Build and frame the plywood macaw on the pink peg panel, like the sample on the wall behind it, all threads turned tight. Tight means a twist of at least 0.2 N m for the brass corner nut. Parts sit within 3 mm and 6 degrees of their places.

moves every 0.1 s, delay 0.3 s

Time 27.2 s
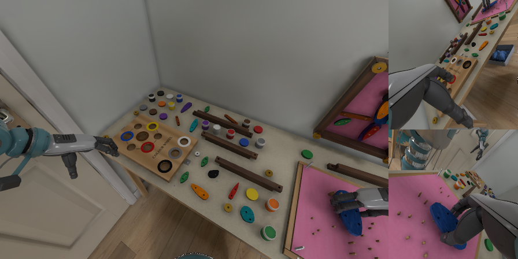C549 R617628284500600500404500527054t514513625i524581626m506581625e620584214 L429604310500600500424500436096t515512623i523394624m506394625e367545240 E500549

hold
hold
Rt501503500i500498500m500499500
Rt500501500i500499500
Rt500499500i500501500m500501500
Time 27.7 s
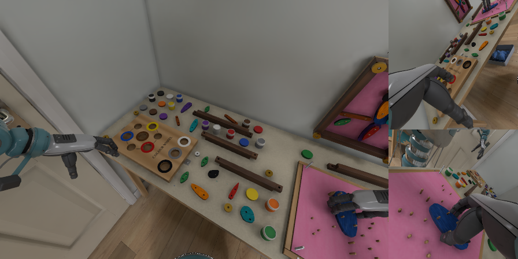C549 R617631284500600500404500527054t515513625i524581626m506581625e620585214 L429604310500600500424500436096t515512623i523394624m506394625e367545240 E500549

Rt500499500i500502500m500502500
Rt500498500i500503500m500503500
Rt500497500i500503500m500503500
Ri500503500m500503500
hold
R500500500i500502500m500502500
R500495500i500502500
R500487500
R499475501i500499500
R496466500500499500500i500499500
R482466500500495500500m500499501
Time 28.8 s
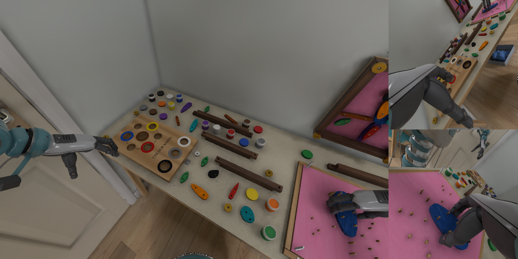C549 R617630284500600500404500527062t515509625i524586626m506586625e620585214 L429604310500600500423500436096t515512623i523394624m506394625e367545240 E500549

R466473500500492500500m500499500
R455483501500490500500
R451492501500489501500
R450498501500488501500
R449500500500488501500
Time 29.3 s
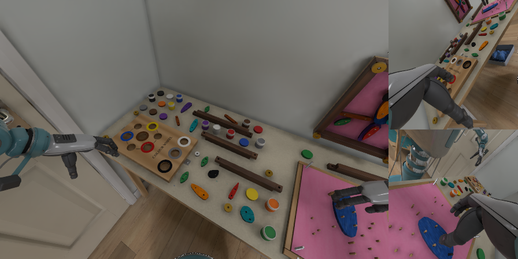C549 R609615284501600500402501521062t515509625i524585626m506585626e622581215 L429604310500600500424500436096t515512623i523394624m506394625e367545240 E500549

R449501500500488501500
R449501501500488501500
R448500501500488501500
R448500501500488501500
R449502501500488501500e484518536
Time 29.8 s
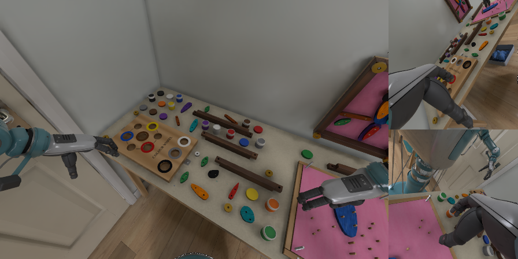C549 R583613284501600500400501500061t515509625i524585626m506585625e623582222 L429604310500600500424500436096t515512623i523394624m506394625e367545240 E500549

R449504501500488501500e476524536
R451509501500489501500
R457516501500490500500
R471521500500493500500
R484521500
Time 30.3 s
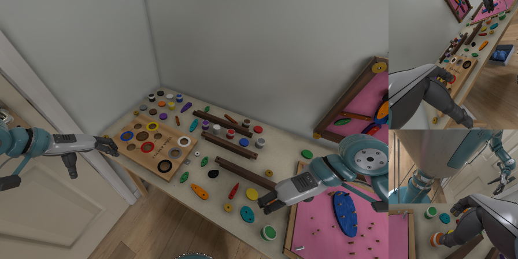C549 R556614284501600500402501478061t515509625i524585626m506585625e617589239 L429604310500600500423500436096t515512623i523394624m506394625e367545240 E500549

R494513500500499501500
hold
hold
hold
R500509499501500501500t500502499i500496499m500495500
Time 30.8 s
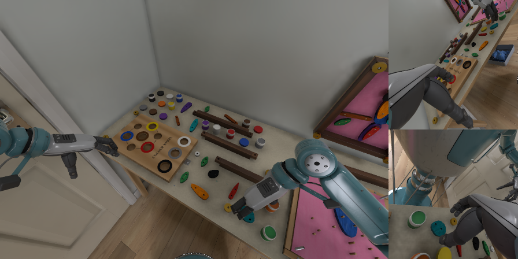C549 R542623284501600499405501468061t515509625i524585626m506585625e608596246 L429604310500600500423500436096t515512623i523394624m506394625e367544240 E500549

R499518498
R499522498t500503500i500495500m500495500
R500521500t500505500i500496500m500497500
R500517501t500504500i500498500m500499500
R500513500t500501500i500499500m500499500
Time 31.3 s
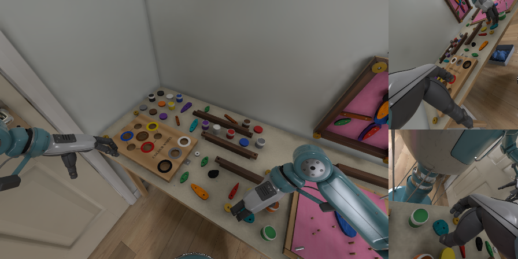C549 R542628284500600500405500468056t515511624i524582625m506581625e608597243 L429604310500600500424500436096t515512623i523394624m506394625e367544240 E500549

R500508500t500501500i500499500m500499500
R500505500t500504500i500498500m500497500
Rt500502500i500499500m500499500
R500502500t500501500m500501500
Ri500501500
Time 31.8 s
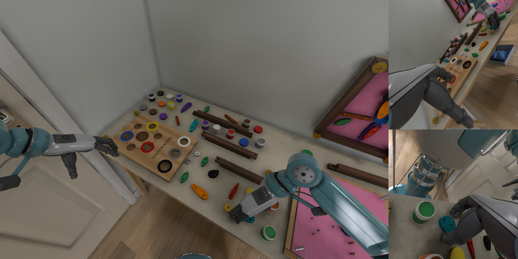C549 R542635284500600500405500468049t515514624i524578625m506578625e607598241 L429604310500600500424500436096t515512623i523394624m506394625e367544240 E500549

hold
Rt500503500i500498500m500498500
Rt500505500i500496500m500496500
hold
Ri500496500m500496500
Rt500505500i500496500m500496500
Rt500505500i500496500m500496500
Rt500505500
Rt500506499
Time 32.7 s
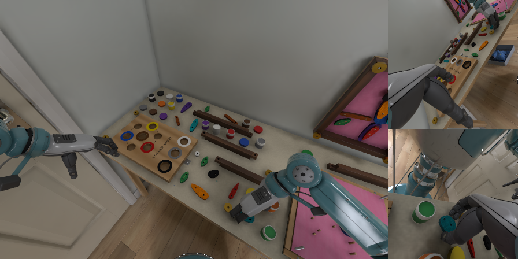C549 R542635284500600501405500468043t515516625i524574625m506574625e607598241 L429604310500600500423500436096t515512623i523394624m506394625e367545240 E500549

hold
R500502500500499501500t500503499i500501500m500501500
Rt500504500i500499500m500499500
Rm500498500
hold
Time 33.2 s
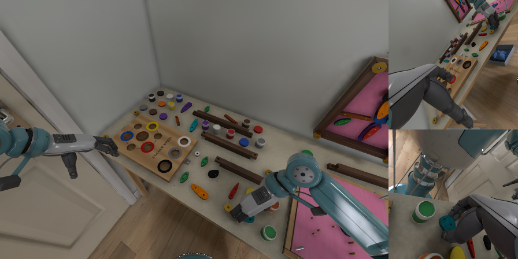C549 R542635284500600501405500468036t515519624i524571625m506570625e607598241 L429604310500600500423500436096t515512623i523394624m506394625e367545240 E500549

R499500500i500498500
R500498500
R500493500e499501500
R500488500
R500481499
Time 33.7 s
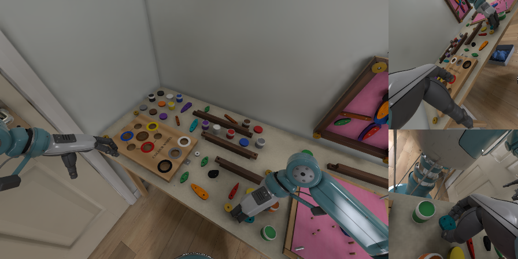C549 R542635284500600501406500467036t515520625i524570625m506570625e607598241 L429604310500600500424500436096t515512623i523394624m506394625e367544240 E500549

R500477500
R500484500
hold
hold
hold
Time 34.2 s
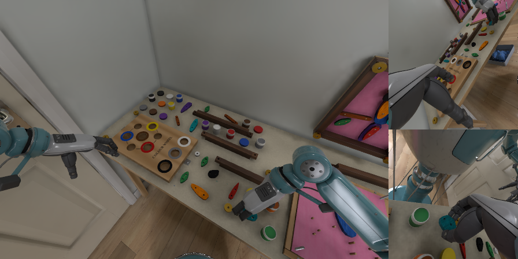C549 R542626284500600501406500467035t515520625i524570625m506570625e608597243 L429603310500600500424500436096t515512623i523394624m506394625e367544240 E500549

R502487500500502500500
R507475501500505500500
R521471503500515500500
R535475506499525500500e524483474
R544484506499531500500e524482460
R546493507500534500500t500504499i500497499m500497499e519484453
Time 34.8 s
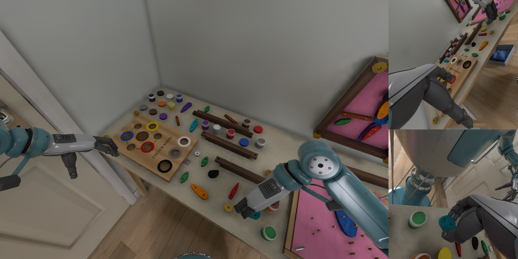C549 R543621284500600501405500470035t515520625i524570625m506570625e609595244 L429604310500600500424500436096t515512623i523394624m506394625e367544240 E500549

R546499507500534500500e510489452
R546500507500534499500e500495456
R547500507500534499500e493500460
R547500507500534499500e488504466
R547501508500534499500
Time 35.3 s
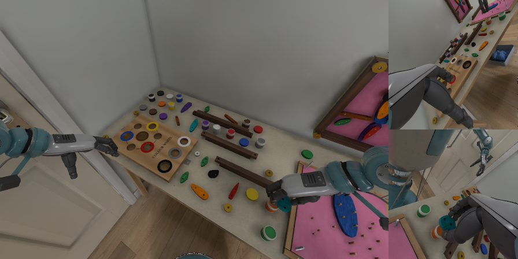C549 R565613287499600500403499524035t515520624i524570625m506569625e619587224 L429603310500600500423500436096t515512623i523394624m506394625e367544240 E500549

R547501508500534499500
R547501507500534500500
R546500507500535500500
R546501507500535499500
R546503507500534499500t501505500i499499500m500498500
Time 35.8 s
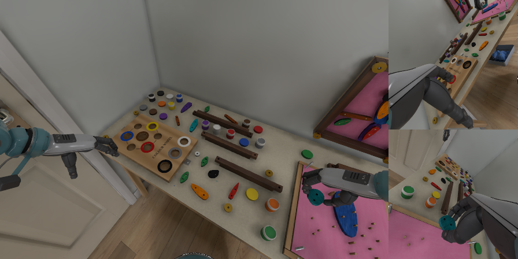C549 R590613291500600500435500576035t515519624i524569625m506569625e614589208 L429604310500600500423500436096t515512623i523394624m506394625e367544240 E500549

R545507507500533499500
R542513507500530499500
R528518505501521499500
R513521503501510500500
R504516502500504500500
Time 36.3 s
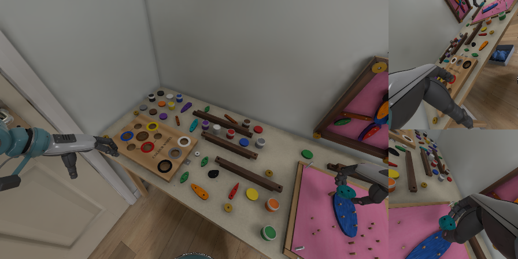C549 R614615294500600500492500600035t515520624i523570625m506569625e609592205 L429604310500600500424500436096t515512623i523394624m506394625e367544240 E500549

R501509501
R499503501500500499500
R499501500
hold
hold
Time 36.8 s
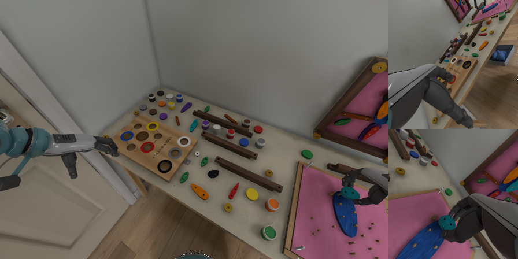C549 R622622296500600500512500599035t515520625i523570625m506569625e605595205 L429604310500600500423500436096t515512623i523394624m506394625e367544240 E500549

R501500501500499499500
R502500503500498498500
R501503502
R500506501
R500508500
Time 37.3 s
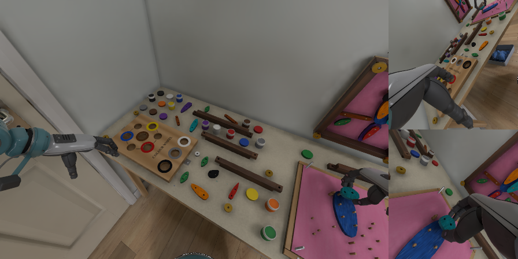C549 R622623296502600501511499599035t515520625i523570625m506569625e605595205 L429604310500600500424500436096t515512623i523394624m506394625e367544240 E500549

R500510500
R500511500e494505500
R500510500
R500507500
hold
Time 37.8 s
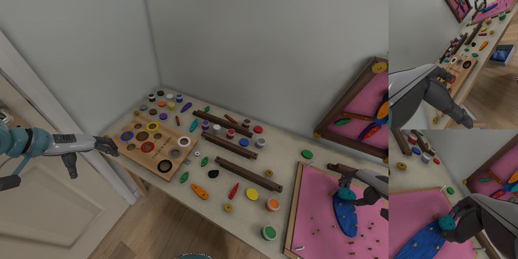C549 R623626296502600500510499599035t515520625i523570625m506569625e604596205 L429604310500600500424500436096t515512623i523394624m506394625e367544240 E500549

hold
hold
Rt500502500i500499500m500499500 L511502505t500495501i500509501m500506500
Rt500501500i500500501m500499500 L524503509500499500500t500489501i500514501m500511500
Rt500499500i500501500m500501500 L536504514500498500500t500488501i501514500m500512500
R500500500t500498500i500502500m500502500 L543505517500497500500t500487500i501511500m500512500
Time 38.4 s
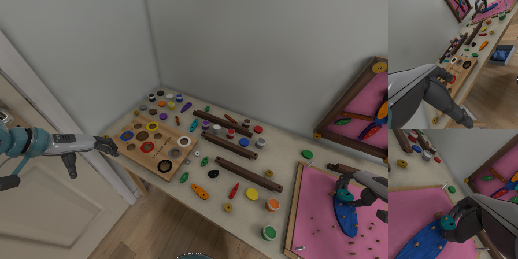C549 R623628296503600500510499599035t515520625i523570625m506569626e603597205 L429603310500600500424500436096t515512623i523394624m506394625e367544240 E500549

R500494500t500497500m500503500 L547506519t500488500i500512500m500512500
R499486500500499501500t500496500i500503500m500503500 L547506519500498500500t500488500i500513500m500512500
R497475501500498501500t500498500m500505500 L547506518501497500500t500487500i500512500m500512500
R492467502500495501500i500502500 L547506518501497500500t500489500i500512500m500512500
R479466506500488500500t500501500 L547506518500498500500t500490500i500505500m500512500
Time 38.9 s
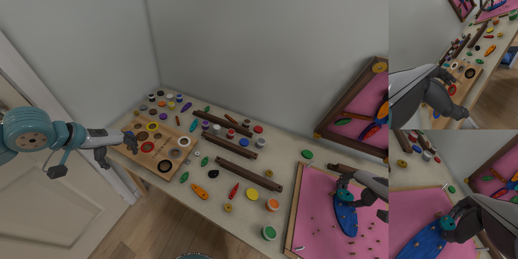C549 R623627296502600500510499599039t515518625i523572625m506571626e603597205 L448606317500600500426500433067t515495624i524415625m506411625e375563255 E500549

R466471510500480500500i500501500 L547506519500498500500t500491500i500505500m500507500
R457479513500475501500 L547506519501497500500t500497500i500503500m500505500
R453484514500472501500 L546506518501497500500t500497500i500503500m500503500
R451487514499471501500 L546507517m500502500
R451488515499472501500e515491533 L546509518500498500500t500491498i499504499m500504499e542505521
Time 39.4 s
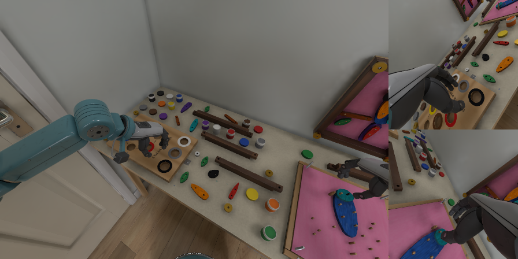C549 R614612299502600501493499600044t515517625i523575625m506576626e611592209 L473609327500600499429500430035t515479625i524429625m506429625e395577275 E500549

R451489515500472502500 L543515517t500499500i500501500m500501500e540505516
R452490514500472502500 L537521515501498500500t500494499i500503499m500503499e535507510
R457491512500475501500 L525524510t500502501i500498501m501499501
R465492511500479500500 L513522505501499499500
R479495507500488501500 L503514501
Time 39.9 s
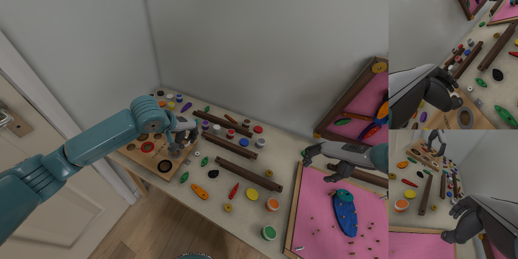C549 R589605306501600500445500584044t515517625i523575625m506576626e620587225 L497614336499600499432499427023t515472624i523434625m506433625e417582287 E500549

L500505500m500499500
R499500500501499501500 L500501500
hold
hold
L501509499
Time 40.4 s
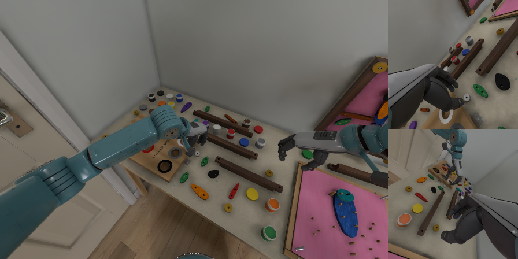C549 R574602310500600500423500564044t515517625i523575625m506576626e622583239 L504623339500600500433500426026t515474625i523432626m507432626e424585287 E500549

L502518499
L501522499
L500520500
L500517500
L500513500
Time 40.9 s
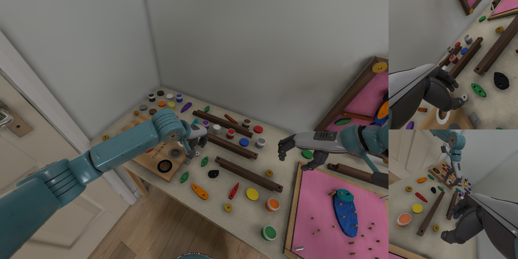C549 R574602310500600500423500564044t515517625i523575625m506576626e622583239 L505626339500600500433500426027t515474625i523432626m507432626e425586286 E500549

L500509500
L500506500
hold
hold
Lt500494500i501507500m500506500
